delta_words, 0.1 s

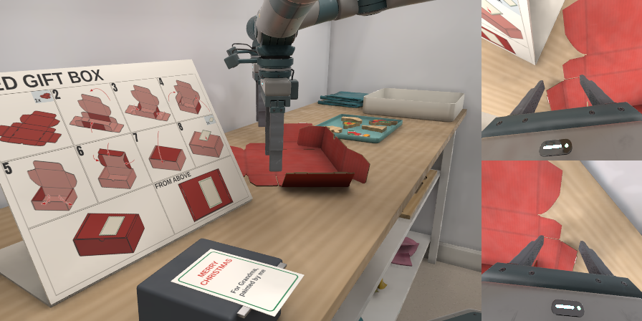R 61 244 1224, 1 100 -4, -2 4 100, 92. L 67 246 842, 0 100 4, -2 -4 100, 92. Base. Camera 315, 0 29 96, 100 0 0

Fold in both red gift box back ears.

R left 15 down 11 away 3 tipaway 1 tipleft 1 close 20 L left 15 down 11 near 4 tipaway 0 close 24
